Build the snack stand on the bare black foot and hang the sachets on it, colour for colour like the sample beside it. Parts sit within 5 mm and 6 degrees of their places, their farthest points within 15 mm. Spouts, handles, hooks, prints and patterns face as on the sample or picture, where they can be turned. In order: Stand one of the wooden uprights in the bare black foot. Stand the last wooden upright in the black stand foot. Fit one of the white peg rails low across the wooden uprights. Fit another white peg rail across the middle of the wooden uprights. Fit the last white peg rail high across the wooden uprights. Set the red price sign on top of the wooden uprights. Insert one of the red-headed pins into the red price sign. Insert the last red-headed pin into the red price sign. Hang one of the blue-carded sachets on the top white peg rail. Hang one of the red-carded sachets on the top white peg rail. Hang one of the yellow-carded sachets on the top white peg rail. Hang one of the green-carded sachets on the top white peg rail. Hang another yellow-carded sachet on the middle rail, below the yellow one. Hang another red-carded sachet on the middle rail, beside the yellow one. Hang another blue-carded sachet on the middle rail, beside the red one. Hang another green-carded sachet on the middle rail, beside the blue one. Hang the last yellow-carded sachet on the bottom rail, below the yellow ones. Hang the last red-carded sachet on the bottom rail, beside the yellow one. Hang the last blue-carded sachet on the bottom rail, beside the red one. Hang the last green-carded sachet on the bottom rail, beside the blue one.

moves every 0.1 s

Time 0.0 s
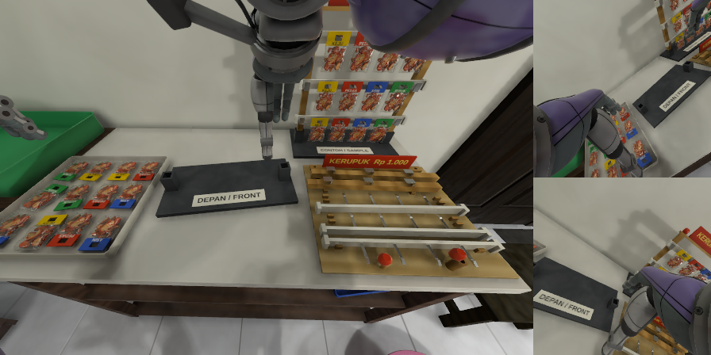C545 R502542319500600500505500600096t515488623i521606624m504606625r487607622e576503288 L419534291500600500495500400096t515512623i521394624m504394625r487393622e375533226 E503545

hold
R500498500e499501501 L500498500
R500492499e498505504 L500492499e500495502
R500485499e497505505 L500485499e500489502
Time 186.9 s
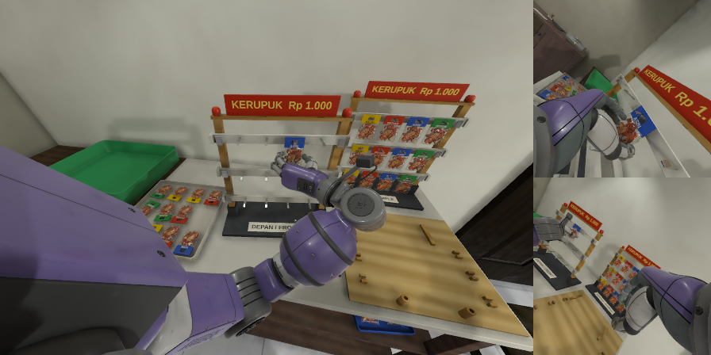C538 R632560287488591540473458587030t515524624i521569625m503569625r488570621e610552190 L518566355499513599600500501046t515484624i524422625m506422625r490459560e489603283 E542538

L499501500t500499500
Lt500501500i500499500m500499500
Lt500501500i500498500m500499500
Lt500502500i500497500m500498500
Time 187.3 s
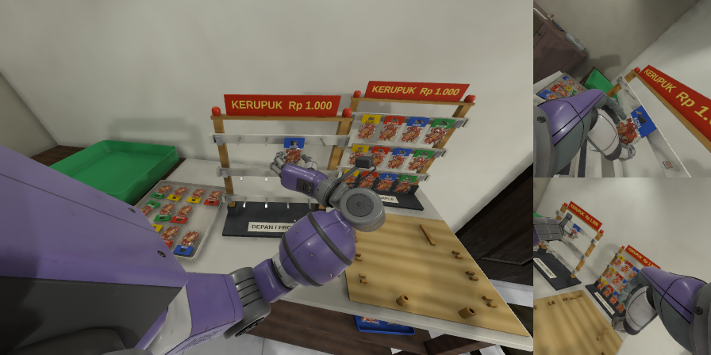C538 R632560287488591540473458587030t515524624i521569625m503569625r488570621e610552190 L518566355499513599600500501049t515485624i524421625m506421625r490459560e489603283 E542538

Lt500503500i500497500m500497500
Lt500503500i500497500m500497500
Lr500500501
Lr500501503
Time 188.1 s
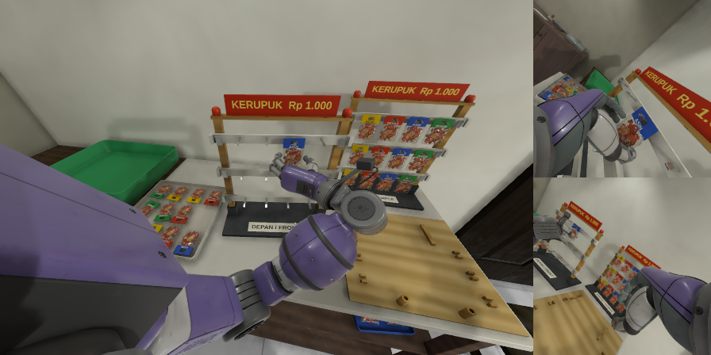C538 R632560287488591540473458587030t515524624i521569625m503569625r488570621e610552190 L518566352499513599600500501056t515489624i524418625m506418625r490460565e489604282 E542538

L494500466500502503500e487509485
L487505460501506507500e472514482
L471516472501512515500e439520483
L458527489502518522500e407516486
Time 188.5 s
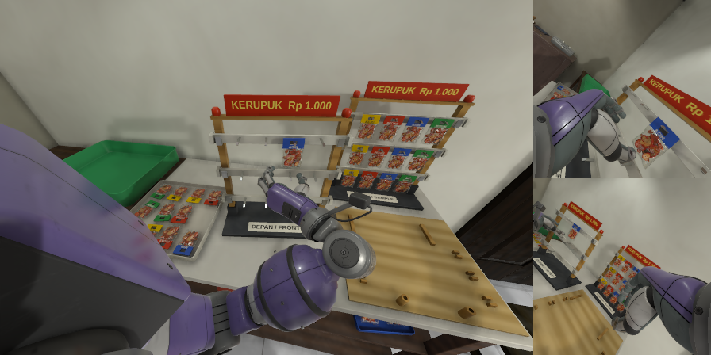C538 R632560287488591540473458587030t515524624i521569625m503569625r488570621e610552190 L509570339510513599598516488056t515489624i524418625m506418625r490460566e475610275 E542538

L452532496502521526500e388504480
L453531498502522526500e385484483
L454529499502522526500e384461497
L454527502501521526500
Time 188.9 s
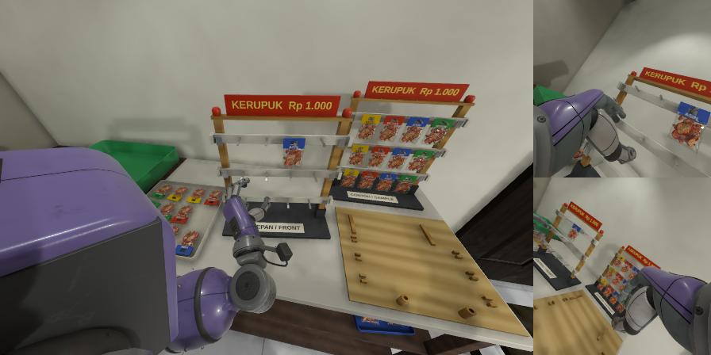C538 R632560287488591540473458587030t515524624i521569625m503569625r488570621e610552190 L491584338536519591576551459056t515489624i524418625m506418625r490460566e426604269 E542538

L453526506501521527500
L456524508501521526500
L465519509501518523500
L471515510501515519500
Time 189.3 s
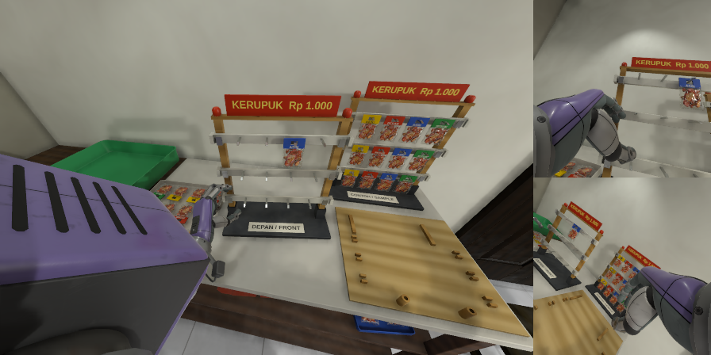C538 R632560287488591540473458587030t515524624i521569625m503569625r488570621e610552190 L474593341552534578538572443056t515489624i524418625m506418625r490460566e394567281 E542538

L473513512502514518500e490439527
L474513513502514518500e489453505
L474513514501515519500e487467484
L471512516502516520500e486475474
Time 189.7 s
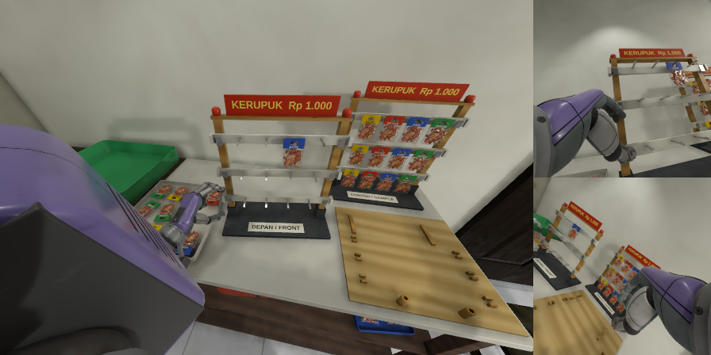C538 R632560287488591540473458587030t515524624i521569625m503569625r488570621e610552190 L464599346558548566504579439056t515489624i524418625m506418625r490460566e389546284 E542538

L470513521502519523500e489481476
L471514526502520526500e495486486
L473515529502521527500e500488502
L476514531502522527500e505488517
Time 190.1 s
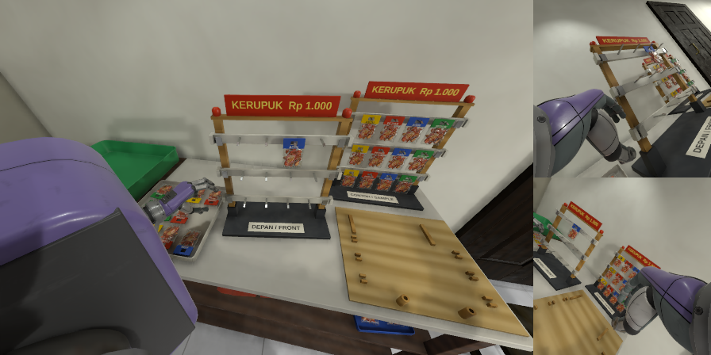C538 R632560287488591540473458587030t515524624i521569625m503569625r488570621e610552190 L452606356554568550456573448056t515489624i524418625m506418625r490460566e386538279 E542538

L482513532502522526500e509492526
L488513533502521526500e511498528
L492515534501521526500e514503532
L494515534501521526500e520502537
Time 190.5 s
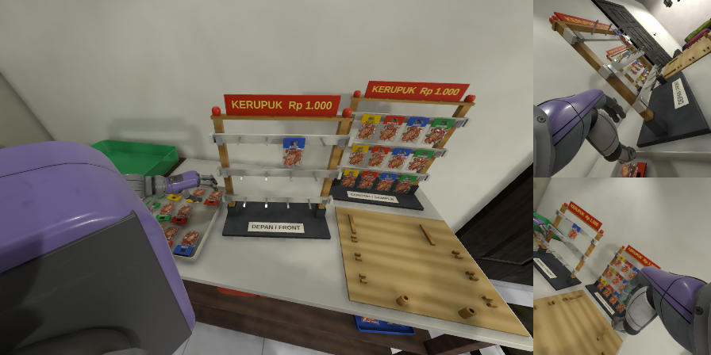C538 R632560287488591540473458587030t515524624i521569625m503569625r488570621e610552190 L446612370538585536419549469056t515489624i524418625m506418625r490460566e391537291 E542538

L496517534501522527500e526503540
L498518532502522527500e529506541
L498516532502522526500
L498515529501519524500
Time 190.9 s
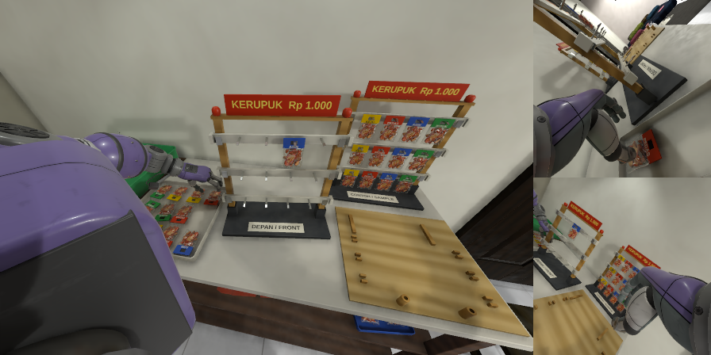C538 R632560287488591540473458587030t515524624i521569625m503569625r488570621e610552190 L443619384514595529401515500056t515489624i524418625m506418625r490460566e403539309 E542538

L499511521501514518500e529500529
L499507513501509512500e521497518
L499502507501504506500
hold
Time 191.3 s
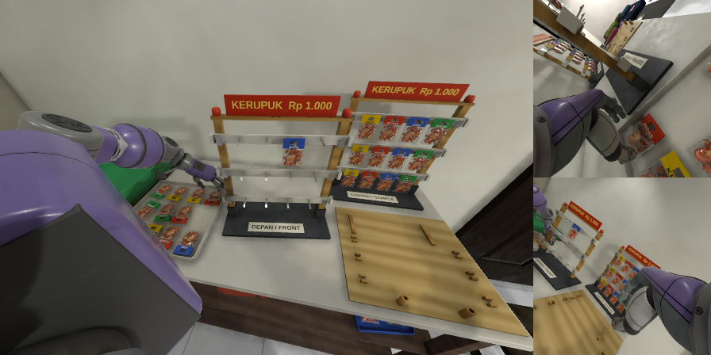C538 R632560287488591540473458587030t515524624i521569625m503569625r488570621e610552190 L443622389503596529401500511056t515489624i524418625m506418625r490460566e413539318 E542538

hold
hold
L500508503
L500516506
L500521507e522507513
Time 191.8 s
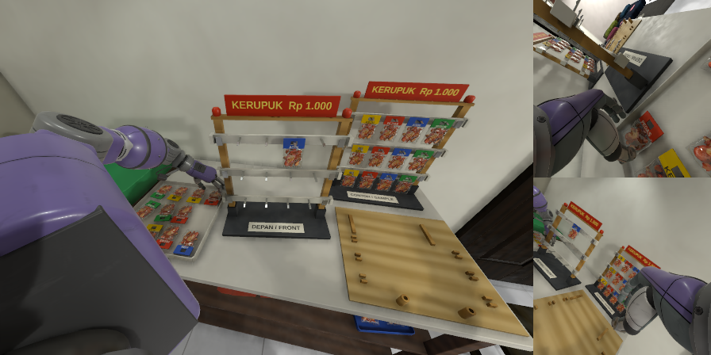C538 R632560287488591540473458587030t515524624i521569625m503569625r488570621e610552190 L443626390503596529401500511056t515489624i524418625m506418625r490460566e416540321 E542538

L500522506e523510512
L497518504e521510511
L494513501e515507507
L494509500e513504506
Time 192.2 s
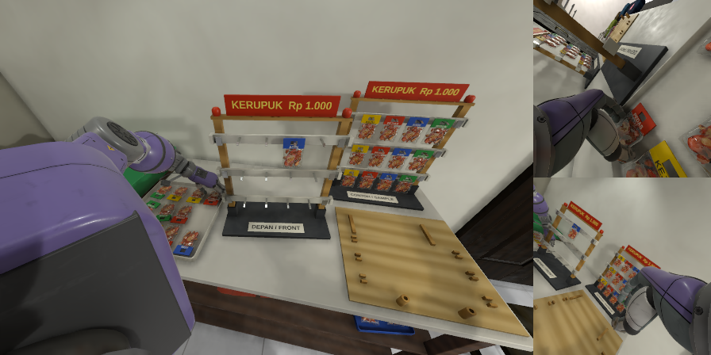C538 R632560287488591540473458587030t515524624i521569625m503569625r488570621e610552190 L442633392503596529401500511056t515489624i524418625m506418625r490460566e425544326 E542538

L494507501501499500500e513504507
L497503502
hold
L499500500
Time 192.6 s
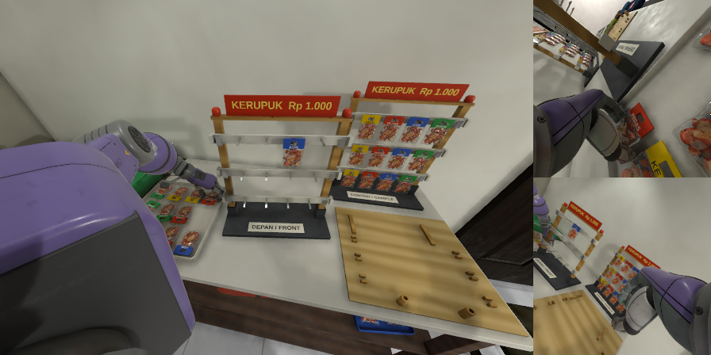C538 R632560287488591540473458587030t515524624i521569625m503569625r488570621e610552190 L440635392503595530401500510056t515489624i524418625m506418625r490460566e428545327 E542538

Lt500497500i500503500m500503500
Lt500495500i500505500m500505500
Lt500495500i500505500
Lt500499500i500501500m501500500
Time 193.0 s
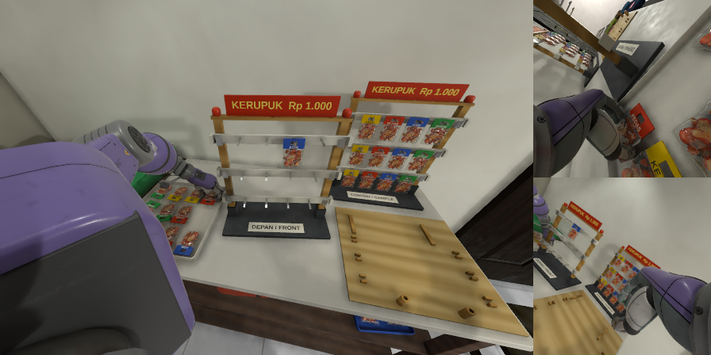C538 R632560287488591540473458587030t515524624i521569625m503569625r488570621e610552190 L440635392503595530401500510050t515486624i524421625m506421625r490460566e428545327 E542538

Lt500496500i500501500m500501500r500500499
Lr500500497
Lt500495500i500502500
Lm500502500r500500497
Li499503500m500503500r500499498
Lr500499498
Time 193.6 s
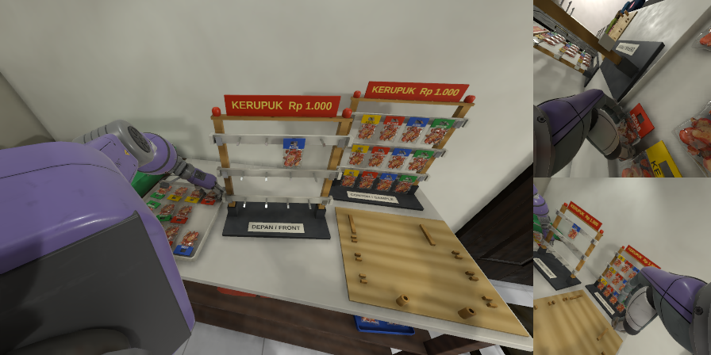C538 R632560287488591540473458587030t515524624i521569625m503569625r488570621e610552190 L440635392503595530400500510048t515485625i524421626m506421625r490459562e428545327 E542538

Lt500496499
L500498500
L500490500
L500481499
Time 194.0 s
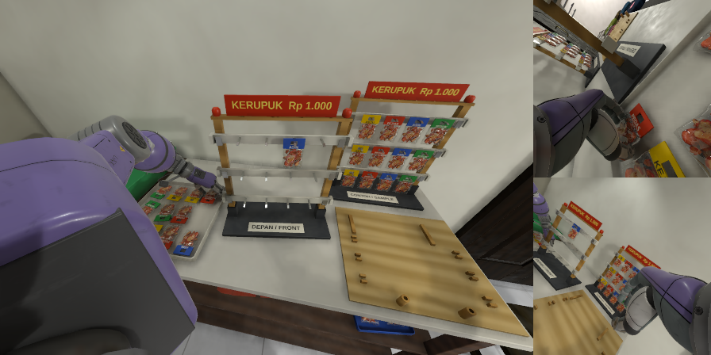C538 R632560287488591540473458587030t515524624i521569625m503569625r488570621e610552190 L440632392503595530400500510048t515485624i523422626m506422626r490459561e427543327 E542538

L500480495498497499500
L500484491497493497500
L500487488497491496500e471487484
L499487487497492496500e466493478
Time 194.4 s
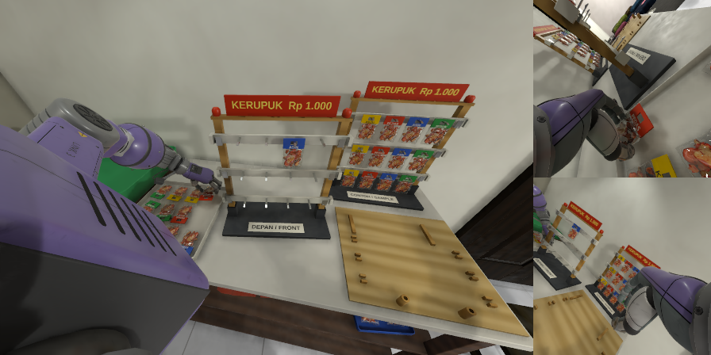C538 R632560287488591540473458587030t515524624i521569625m503569625r488570621e610552190 L440625388504596527400504500047t515484624i523422626m506422626r490459561e418535322 E542538

L503490487496493496500e468504476
L508497486496493495500e471516476
L503497490498493496500e472520474
L497494492499493498500e476515476
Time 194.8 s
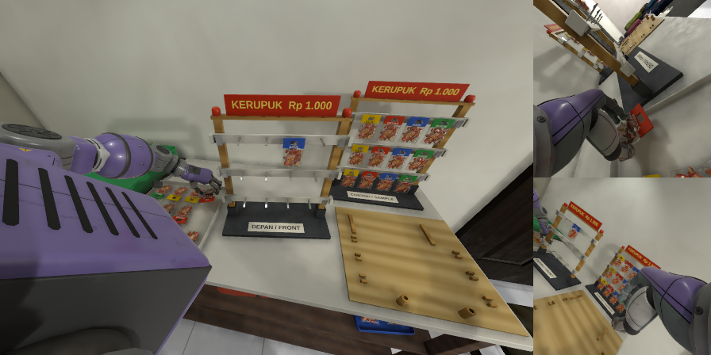C538 R632560287488591540473458587030t515524624i521569625m503569625r488570621e610552190 L441623383507597524401510489047t515484624i523422626m506422626r490459561e405540312 E542538

L496494492499493498500e483509481
L499497490499493497500
L501496491499493497500
L500497490498492497500
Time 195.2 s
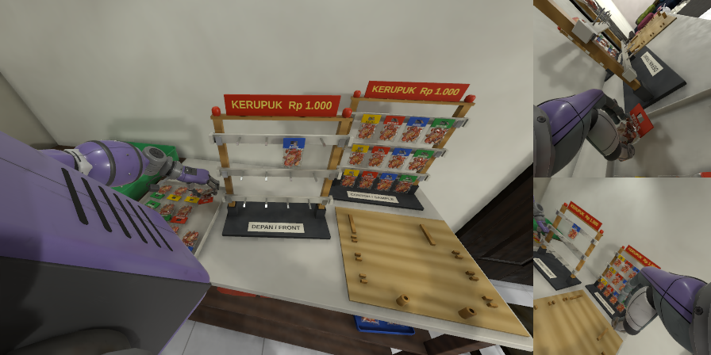C538 R632560287488591540473458587030t515524624i521569625m503569625r488570621e610552190 L441621379508597523403513478047t515484624i523422626m506422626r490459561e399543303 E542538

L500497490498493497500
L501497482498487494500
L502496470498477491500
L504494462499471488500
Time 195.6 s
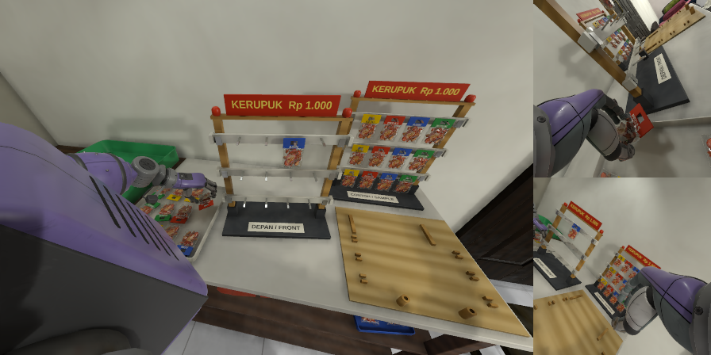C538 R632560287488591540473458587030t515524624i521569625m503569625r488570621e610552190 L442620369512597523414521454047t515484624i523422626m506422626r490459561e392545292 E542538

L506493461500469486500
L509494463501469485500
L512495466502470485500
Re500500500 L515496469504470484500e493509469
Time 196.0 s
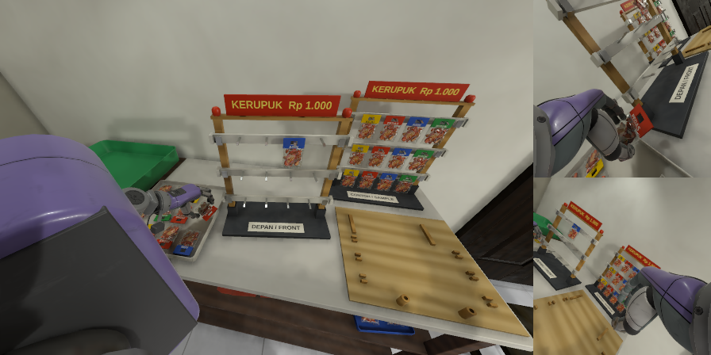C538 R632560287488591540473458587030t515524624i521569625m503569625r488570621e610552190 L446617354520592532449538423047t515484624i523422626m506422626r490459561e385539275 E542538

L519496473505471484500e496527467
L522496477505472483500e501540470
L524496480506472482500e507548475
L527495483506473482500e515558477
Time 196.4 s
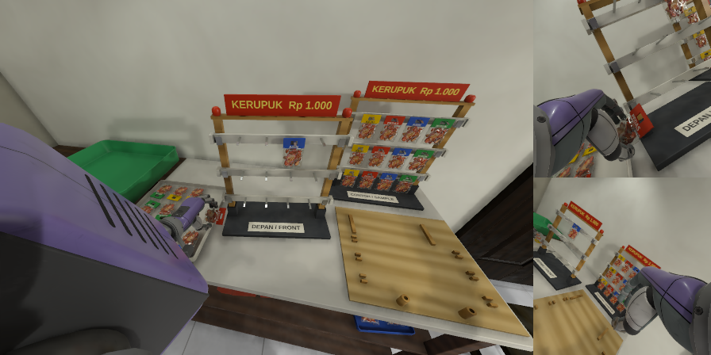C538 R632560287488591540473458587030t515524624i521569625m503569625r488570621e610552190 L456615345525583550496553415047t515484624i523422626m506422626r490459561e386555262 E542538

L529494486507474482500e524565478
L530493487507475481500e535569476
L533490488507475479500e548572474
L534486489507476478500e559567476
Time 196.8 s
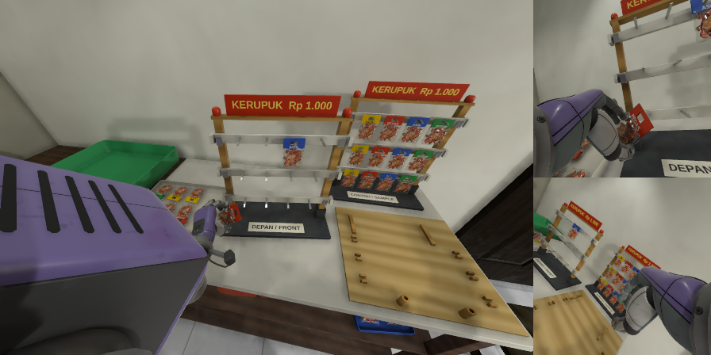C538 R632560287488591540473458587030t515524624i521569625m503569625r488570621e610552190 L470611341525569568543555429047t515484624i523422626m506422626r490459561e401584252 E542538

L534481490508477478500e566559480
L533474491508477477500e572550485
L532467493508478476500e572540501
L531461497508479476500t500496500i501503500m500503499e565530524
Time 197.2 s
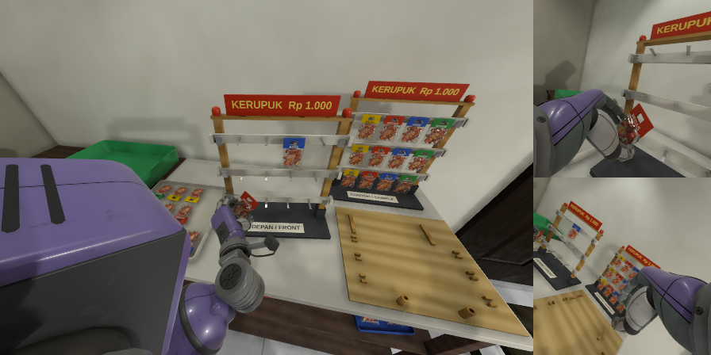C538 R632560287488591540473458587030t515524624i521569625m503569625r488570621e610551190 L484597338520551584580541456047t515484624i523422626m506422626r490459561e430606247 E542538

L528457500508481478500e562521538
L526453502508482478500e571515535
L524453504507483479500e578508528
L522454506506484481500e577498526
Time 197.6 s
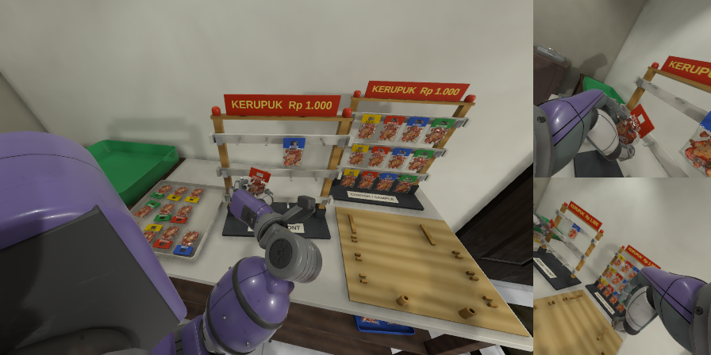C538 R632560287488591540473458587030t515524624i521569625m503569625r488570621e610551190 L494577339510536593597516483046t515484624i524423626m506423625r490459561e460613261 E542538

L520454508506485482500e567489536
L515465512505489487500e546486538
L509482516503495493500e522490527
L503494513501498497500
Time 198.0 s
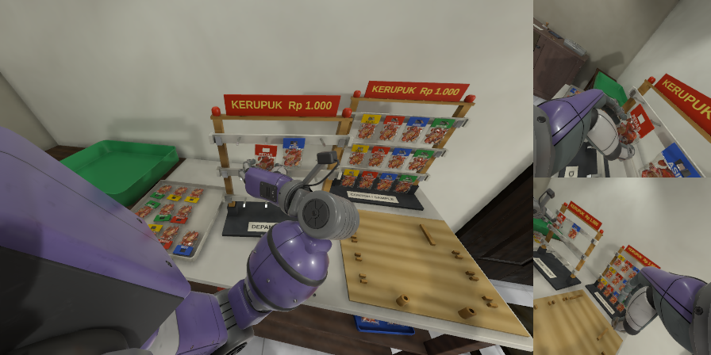C538 R632560287488591540473458587030t515524624i521569625m503569625r488570621e610552190 L499565345502530595600500497046t515484624i524423626m506423625r490459561e481608275 E542538

L500498506
hold
hold
L500501501
L501501506500498499500
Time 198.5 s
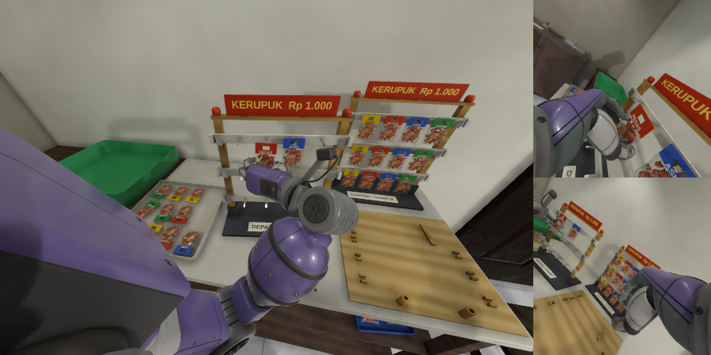C538 R632560287488591540473458587030t515524624i521569625m503569625r488570621e610552190 L499565346502530595600500498046t515484624i524423626m506423625r490459561e481608276 E542538

L502500510500497498500
L502499512500498499500
L501499513500499500500
L501500513
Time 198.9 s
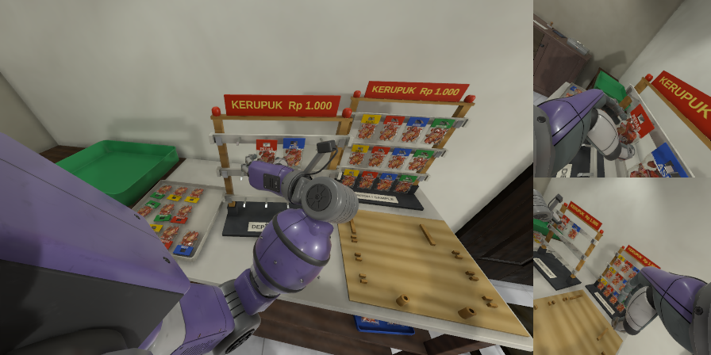C538 R632560287488591540473458587030t515524624i521569625m503569625r488570621e610552190 L500565351500530595600498501046t515484624i524423626m506423625r490459561e484607279 E542538

L500500513
L500502511
L500503508
L501502504
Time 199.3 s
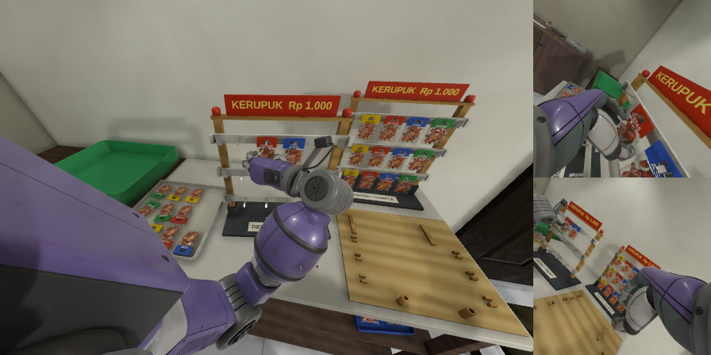C538 R632560287488591540473458587030t515524624i521569625m503569625r488570621e610552190 L500565355500530595600498501046t515484624i524423626m506423625r490459561e484606281 E542538

hold
hold
hold
L499502500
L498502499t501497500i499501500m500501500
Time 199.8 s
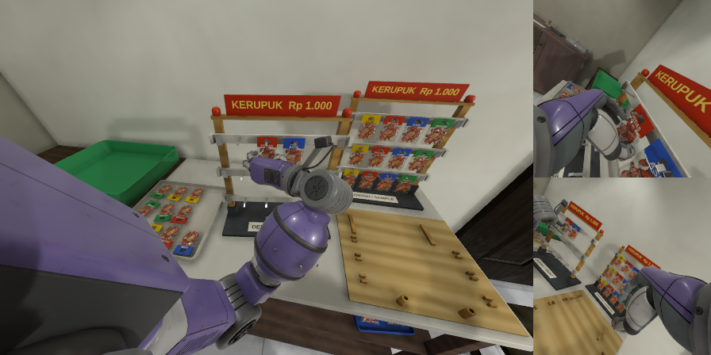C538 R632560287488591540473458587030t515524624i521569625m503569625r488570621e610552190 L500566356500530595600498501046t515484624i524423626m506423625r490459561e484606281 E542538

Lt500499500
Lt500501500i500499500m500499500
L500501500t500501500i501499500m500499500
Lt500502500i501498500m500498500
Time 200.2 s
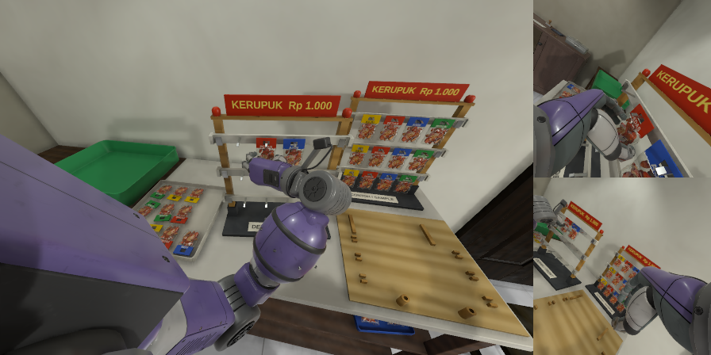C538 R632560287488591540473458587030t515524624i521569625m503569625r488570621e610552190 L500566355500530595600498501048t515485624i524422626m506422625r490459561e483606280 E542538

Lt500503500i500497500m500497500
Lt500504500i500496500m500496500
Lt500502500i500496500r500500501
Li500498500r500501503
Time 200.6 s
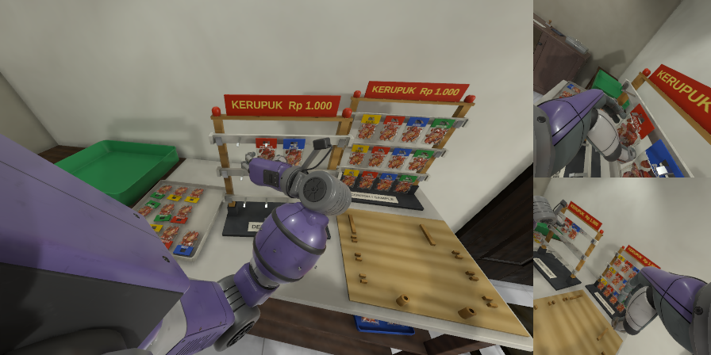C538 R632560287488591540473458587030t515524624i521569625m503569625r488570621e610552190 L500566355500530595600498501056t515489624i524418626m506418625r490459561e483606280 E542538

Lr500501504
L500499499i499500500
L500499490r500500502
L499499479e498503491
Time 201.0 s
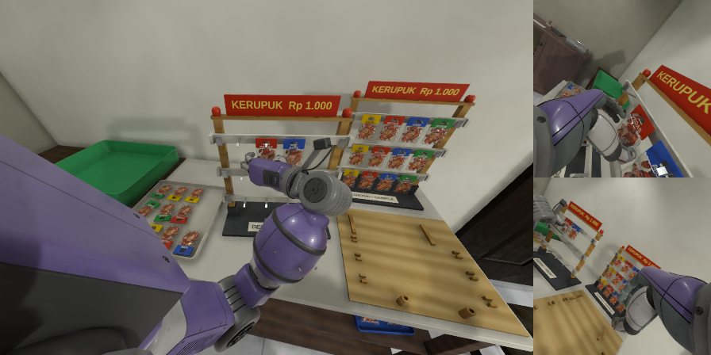C538 R632560287488591540473458587030t515524624i521569625m503569625r488570621e610552190 L500566354500530595600498501056t515489624i524417626m506418625r490460565e483606279 E542538

L495501467499500500500r500500501e495506485
L490505463497500500500e491508478
L480519477492501501500e482509478
L471532495488501501500e472509482
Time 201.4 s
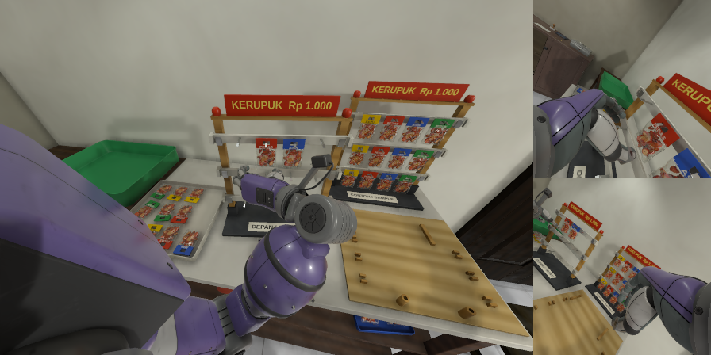C538 R632560287488591540473458587030t515524624i521569625m503569625r488570621e610552190 L495570341501535594600498500056t515489624i524417626m506418625r490460566e479610271 E542538

L466538506486502501500e467508485
L464539508485502502500e467506486
L464537509485502502500e469504488
L462536511485501501500e470502490
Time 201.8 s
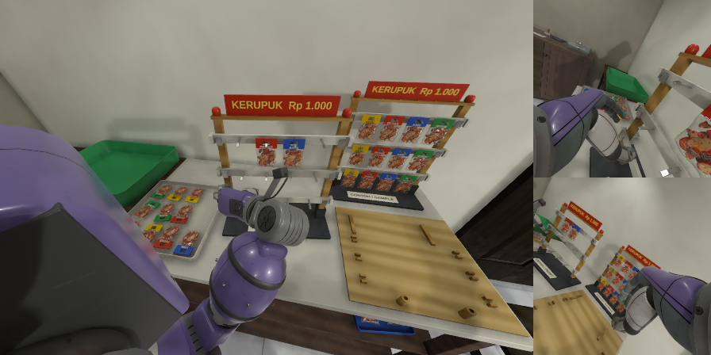C538 R632560287488591540473458587030t515524624i521569625m503569625r488570621e610552190 L480587343502554584600500497056t515489624i524417626m506418625r490460566e465613265 E542538

L460533512486501501500e472501493
L457531511485502502500e471500494
L455526508485502502500e472498495
L452523506486502501500e472496495
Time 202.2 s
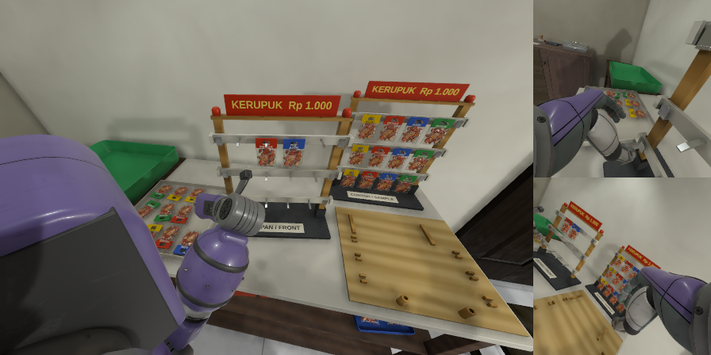C538 R632560287488591540473458587030t515524624i521569625m503569625r488570621e610552190 L462601347503571570600501495056t515489624i524417626m506418625r490460566e452612262 E542538

L451520503486502501500e472496495
L451517501486502502500e473495496
L450516499486501502500e473493496
L448516498486501502500e473492496
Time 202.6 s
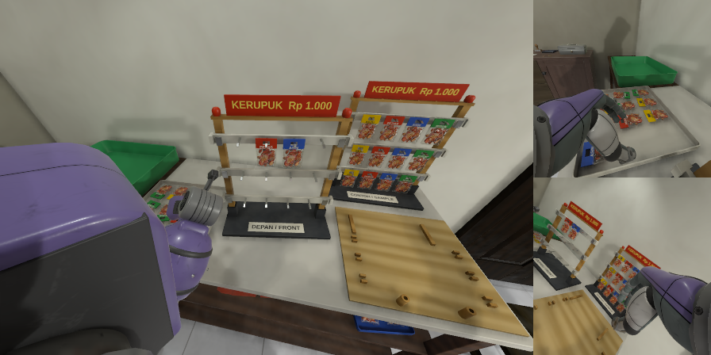C538 R632560287488591540473458587030t515524624i521569625m503569625r488570621e610552190 L441609347504584554600501492056t515489624i524417626m506418625r490460566e440610260 E542538

L449515497487502501500e474492496
L448516496486502501500e474491496
L449515496486502502500e475490498
L450515496487501502500e476489498
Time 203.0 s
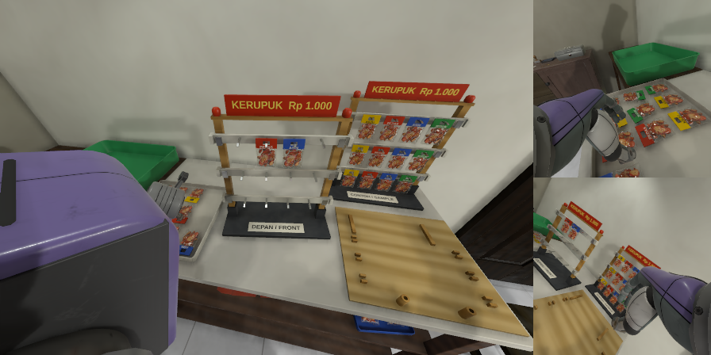C538 R632560287488591540473458587030t515524624i521569625m503569625r488570621e610552190 L418616344504593536599500488056t515489624i524417626m506418625r490460566e429606258 E542538

L452515496488501502500
L454514496488501502500
L465511496491501501500
L478506498494501501500
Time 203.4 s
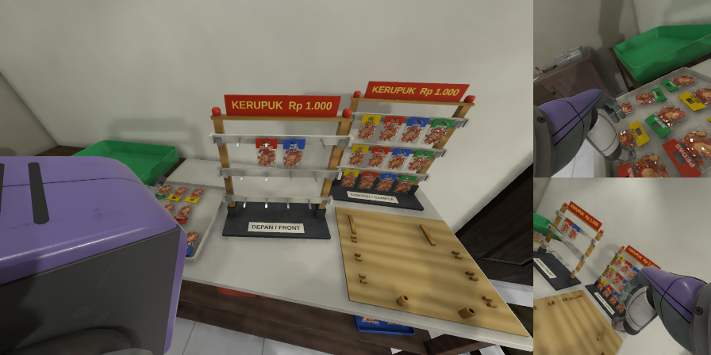C538 R632560287488591540473458587030t515524624i521569625m503569625r488570621e610552190 L400623342503598520599499487056t515489624i524417626m506418625r490460566e421602258 E542538

L489503499
L496501500
hold
hold
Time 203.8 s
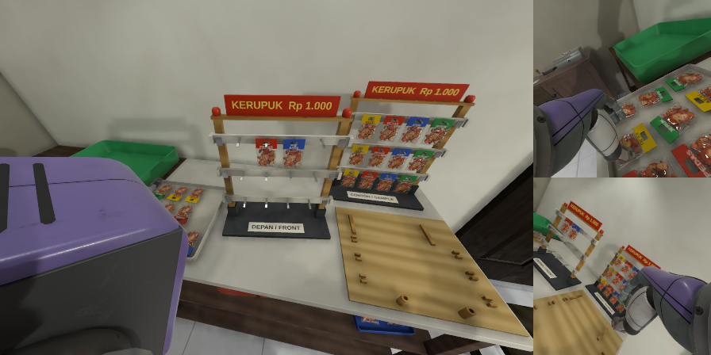C538 R632560287488591540473458587030t515524624i521569625m503569625r488570621e610552190 L397623342503599517599500486056t515489624i524417626m506418625r490460566e420601258 E542538

L501508496500498500500
L502516493500496500500
L502522492500495500500
L501524493500496500500
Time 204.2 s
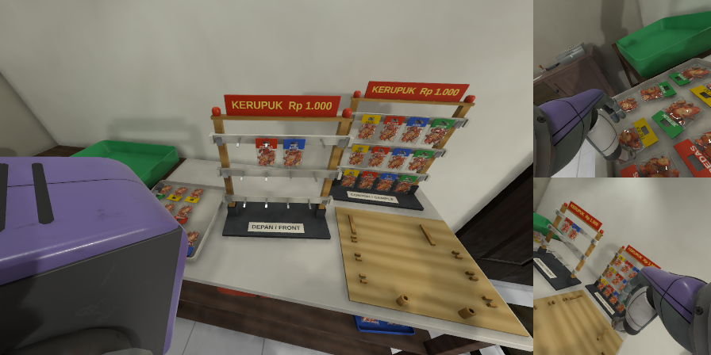C538 R632560287488591540473458587030t515524624i521569625m503569625r488570621e610552190 L397629339502599517600500491056t515489624i524417626m506418625r490460566e423603256 E542538

L501521496
L500514499e501501496
L500508500e499500498
Le499500499
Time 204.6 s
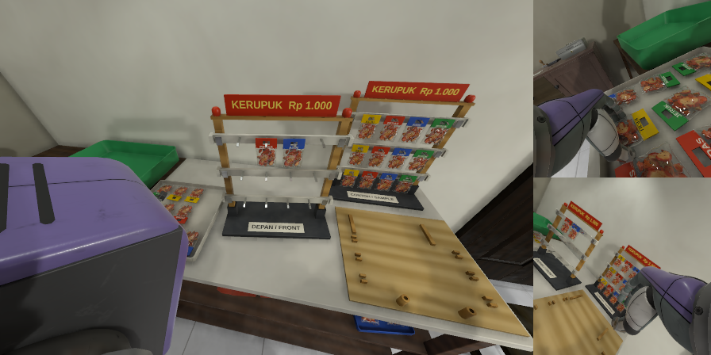C538 R632560287488591540473458587030t515524624i521569625m503569625r488570621e610552190 L397635338501599517600500492056t515489624i524417626m506418625r490460566e424603254 E542538

hold
Lt500497500i500502499m500503500
Lt500495500i500504499m500505500
Li500505500
Lt501500500i500501500m500501500
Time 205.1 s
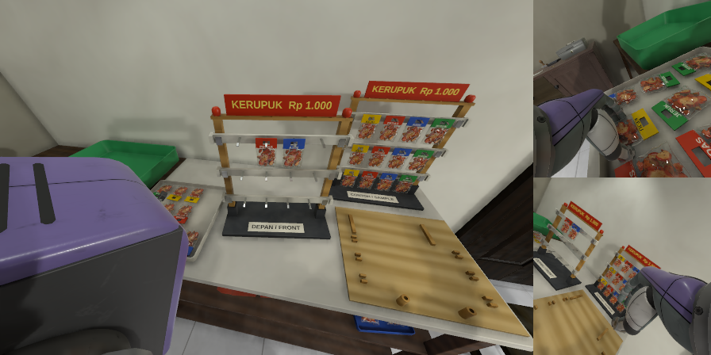C538 R632560287488591540473458587030t515524624i521569625m503569625r488570621e610552190 L398635338501599517600500492051t515486624i524421625m506420625r490460566e424603254 E542538

Lt501496500i500501500m500501500r500500499
Lr500500497
Lt500495500i500502500
Lm500502500r500500497
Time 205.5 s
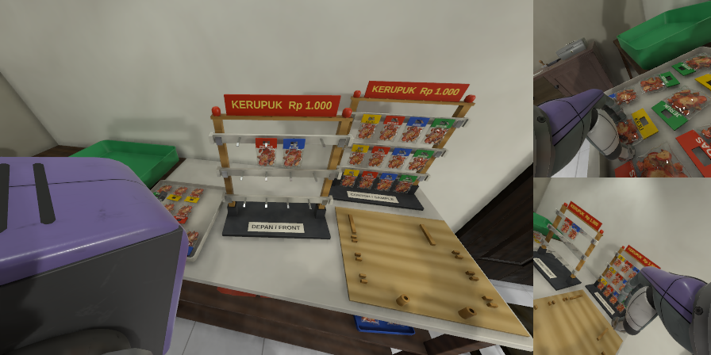C538 R632560287488591540473458587030t515524624i521569625m503569625r488570621e610552190 L398635338502599517600500492049t515485625i524420625m506420625r490460563e424603254 E542538

Li500503500r500499498
Lm500503500r500499498
hold
L500499500
L500490500t500496499
L501480500501499500500
